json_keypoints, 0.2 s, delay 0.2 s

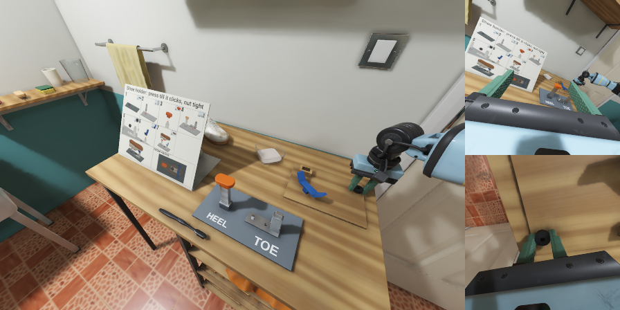R 536 -463 24, 2 0 -100, 48 88 1, 28. L 403 338 293, 76 -65 -7, -61 -74 26, 110. Base. Camera 216 -7 468, 77 -7 -64, -8 -100 0
{"right": {"points": [533.8, -463.6, 144.1, 524.1, -484.2, 23.8, 547.3, -441.9, 24.4]}, "left": {"points": [312.4, 415.8, 301.0, 363.3, 289.5, 309.5, 443.3, 386.3, 275.9]}, "base": [0.0, 0.0, 0.000]}

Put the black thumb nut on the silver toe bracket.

{"right": {"points": [538.6, -444.6, 177.5, 536.2, -453.6, 57.4, 545.3, -434.2, 57.7]}, "left": {"points": [312.2, 415.8, 301.2, 363.1, 289.4, 309.7, 443.0, 386.3, 276.1]}, "base": [0.1, 0.1, 0.000]}
